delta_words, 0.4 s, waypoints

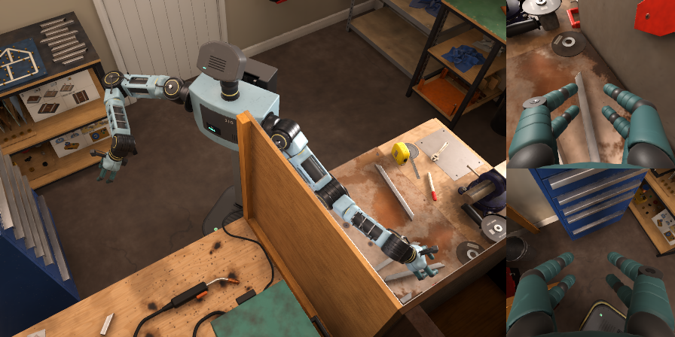R -628 1358 943, -57 82 -5, -9 0 100, 46, tips 19 -31 131, 19 31 131, -19 31 131, -19 -31 131. L 584 1364 543, 70 71 1, 0 0 -100, 34, tips 19 25 131, 19 -25 131, -19 -25 131, -19 25 131. Base. Camera 1454, -1 82 58, 100 2 0

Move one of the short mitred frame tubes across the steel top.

R right 0 close 1t500500500i500500500m500500500r500500500 L left 16 up 6 away 8 ccw 14 open 1t500500500i500500499m500500499r500500500 B500500500
